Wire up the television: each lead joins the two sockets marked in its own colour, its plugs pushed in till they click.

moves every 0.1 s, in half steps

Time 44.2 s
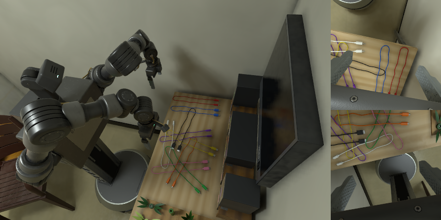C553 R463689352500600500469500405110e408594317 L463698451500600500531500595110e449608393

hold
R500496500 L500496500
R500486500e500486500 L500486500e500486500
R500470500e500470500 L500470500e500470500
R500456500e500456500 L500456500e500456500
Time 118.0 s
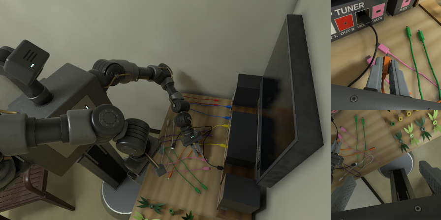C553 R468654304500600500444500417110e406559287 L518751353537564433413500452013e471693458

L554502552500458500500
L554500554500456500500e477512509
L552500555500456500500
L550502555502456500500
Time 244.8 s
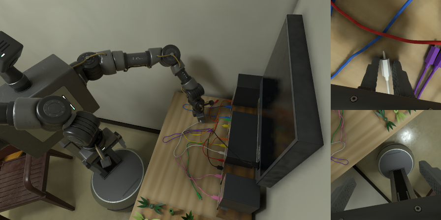C553 R433654314500600500433500425110e368559304 L529767418521598501508500400023e486652446

L498498499502496493500
L495498497504492484500
L493496498507490478500
L493494498506488474500
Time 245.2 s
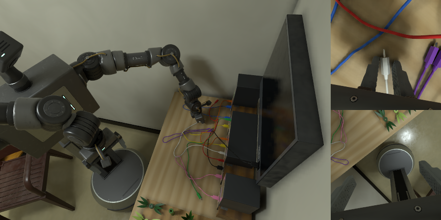C553 R433654314500600500433500425110e368559304 L529767418528596505512501401023e486652447

L495492497505488472500
L495494497505486472500
L493494498507486471500
L493494498507486471500
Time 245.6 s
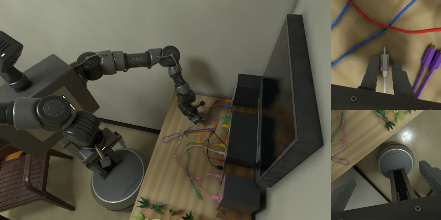C553 R432654314500600500433500425110e368559304 L528766417545588512521502402023e486654447

L493492496507488471500
L493494496508488473500
L491494498508486473500
L492492500507486471500
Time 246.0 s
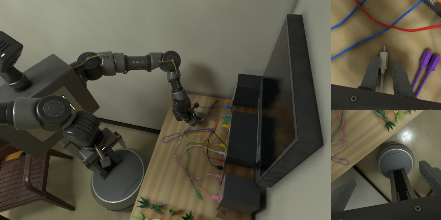C553 R432654314500600500433500425110e368559304 L526764417561576522531502405023e486658443

L492492500507488471500
L498496499506488474500
L509508504506492482500
L520518507503496489500
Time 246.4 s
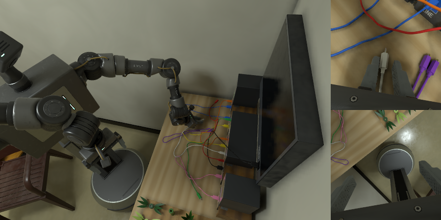C553 R432654313500600500433500425110e368559304 L526764417570566528537500407023e485665437

L518516508
hold
hold
hold
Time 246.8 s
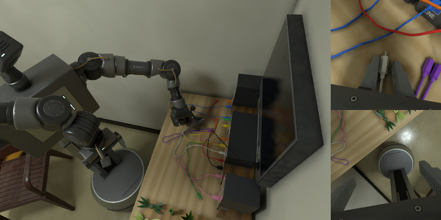C553 R432654314500600500433500425110e368559304 L528766418571564529538500407023e485666436

hold
L500500500500498500477
Le502498493
L500500500500500500500
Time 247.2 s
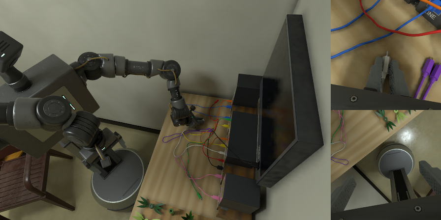C553 R432654313500600500433500425110e368559304 L528766418571564529538500408013e485666436

hold
hold
hold
L500472500
L500440498
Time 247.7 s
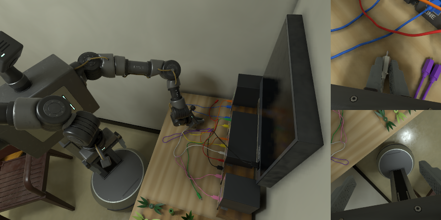C553 R432654314500600500433500425110e368559304 L528766418571564529538500408013e485665436

L502408491500504500500
L505396480500510500500
L515400459500522500500
L521414437500532500500e508440523
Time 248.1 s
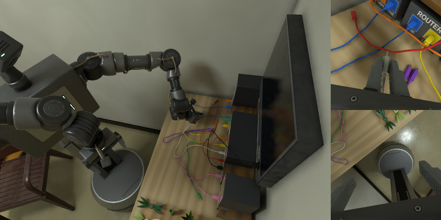C553 R432654314500600500433500425110e368559304 L529746414572565524531500405013e487655443

L522436424502540500500e507446519
L521450418500544498500e502448518
L519458419500544498500e500456518
L519460419498544500500e496468524
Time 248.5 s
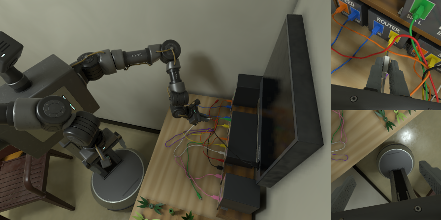C553 R433654313500600500433500425110e368559304 L534736399576564504505500400013e488645446

L521456418500544500500e496476526
L527454417500544500500e498478517
L546458420498538500500
L561470431498528500500
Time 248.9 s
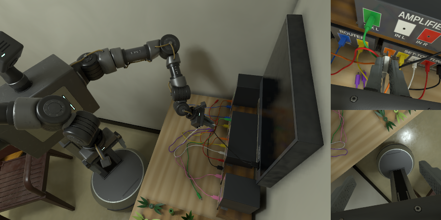C553 R432654314500600500433500425110e368560304 L539727383574565483477500403013e487641449

L564492451500516500500
L553512472
L532516488500502500500
hold
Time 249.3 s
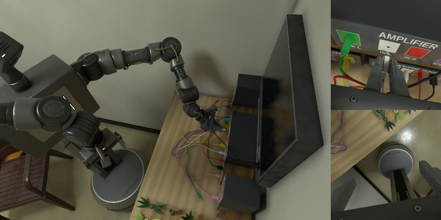C553 R433654313500600500433500425110e368560304 L550728376573565477470500405013e489641443

hold
hold
hold
hold
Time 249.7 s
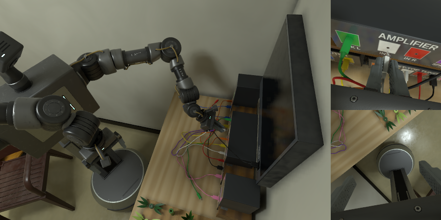C553 R432654314500600500433500425110e368560304 L550728376573565477470500405013e489642443

hold
hold
L500500500
hold
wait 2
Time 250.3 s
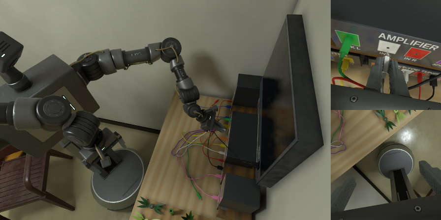C553 R432654313500600500433500425110e368560304 L550728376573565477470500405013e489642443

L508500498
L517500496
L523498492
L523498492
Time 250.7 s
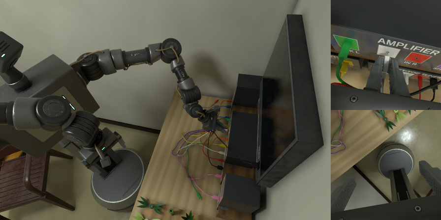C553 R432654314500600500433500425110e368560304 L553728375572565477470500405013e489642442

L519500493
hold
hold
L515500494
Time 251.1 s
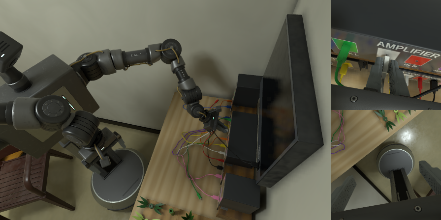C553 R432654314500600500433500425110e368560304 L554728375572565477470500405013e490642441

L523500492
L529500491
L531500490
L529500491
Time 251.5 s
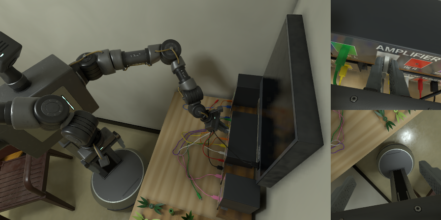C553 R432654314500600500433500425110e368560304 L555728375571566477469500405013e490642439

L521500493
L514500497
L506500499
L500500500
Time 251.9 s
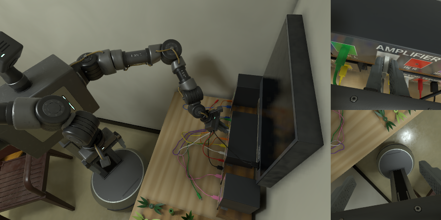C553 R432654314500600500433500425110e368560304 L555728375572566477470500405013e490642440

L496500499
L496500499
L496500499500500498500
hold
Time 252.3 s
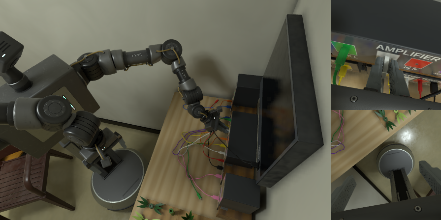C553 R433654313500600500433500425110e368560304 L555728375573564477470500405013e490642440

hold
L496498499500500500510
L496498499500500500509
L496498501
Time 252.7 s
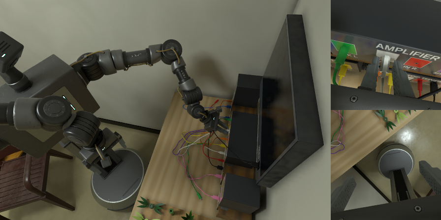C553 R433654313500600500433500425110e368560304 L555728375573564477470500405023e490642440

hold
L496498501
L479482505
L458468515e493478537
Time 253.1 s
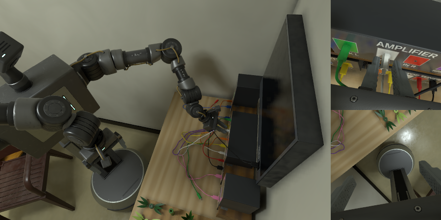C553 R433654313500600500433500425110e368560304 L552726375573564477470500405022e489642442

L432476533500496500500e487482547
L416500550500490500500e485494547
L416536560500484500500e488512536
L425566564500480500500e487536524
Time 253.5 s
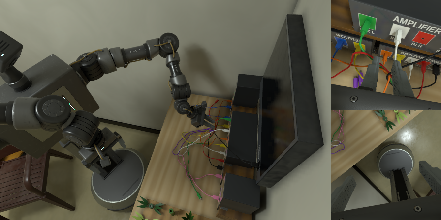C553 R432654314500600500433500425110e368559304 L537728385575564483477500403022e487640450

L433588562500480500500e487554516
L437594561500480500500
L437592561500480500500e489556505
L438586559500482500500e486556503
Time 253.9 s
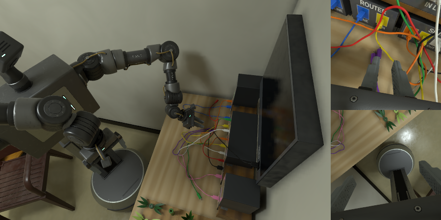C553 R433654313500600500433500425110e368560304 L525746397576564493491500400022e485650452

L459578543500488500500
L487566522500494500500
L501542506
hold
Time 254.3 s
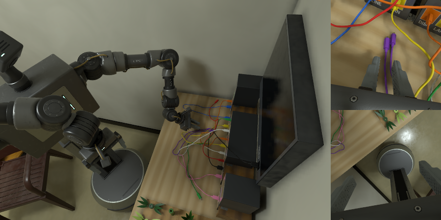C553 R433654313500600500433500425110e368559304 L521757401576564496495500400022e484659450

hold
hold
hold
hold
